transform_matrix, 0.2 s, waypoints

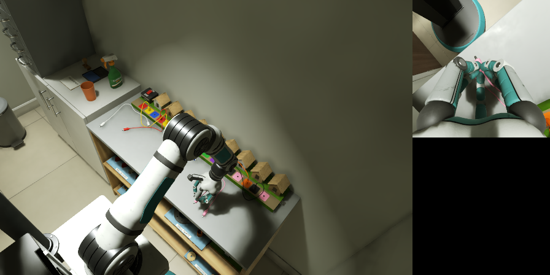R 486 53 76, -39 17 -91, 92 -1 -39, 10, tips 0 -13 145, 10 -3 144, 9 10 145, -9 10 145, -11 -4 144. Base. Camera 16 -319 1203, 51 39 -77, 66 -75 6
matrix: 0.077 0.919 -0.386 0.486 0.985 -0.011 0.172 0.053 0.154 -0.394 -0.906 0.076; gripper: 0.010; thumb: 0.000 -0.013 0.145; index: 0.010 -0.003 0.144; middle: 0.009 0.010 0.145; ring: -0.009 0.010 0.145; little: -0.011 -0.004 0.144
base: 0.000 0.000 0.000

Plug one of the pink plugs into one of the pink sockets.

matrix: 0.332 0.897 0.290 0.584 0.910 -0.386 0.150 0.033 0.246 0.214 -0.945 0.096; gripper: 0.000; thumb: 0.000 -0.012 0.145; index: 0.008 -0.003 0.144; middle: 0.006 0.008 0.144; ring: -0.005 0.007 0.143; little: -0.009 -0.003 0.143
base: 0.000 0.001 0.000
